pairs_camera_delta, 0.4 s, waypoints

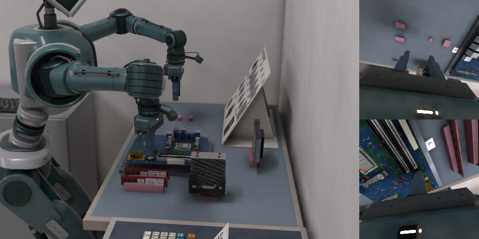R -91 98 1685, 0 94 33, -36 31 -88, 0. L -12 -91 2028, 1 94 34, -11 33 -94, 49. Base. Camera 708, 0 -94 -33

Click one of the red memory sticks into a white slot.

R: position x=+0 y=-26 z=-9 rotation rx=+0.0 ry=+0.0 rz=-0.1 | L: position x=+0 y=+0 z=+0 | base forward=+0 left=+0 turn_left=+0.0
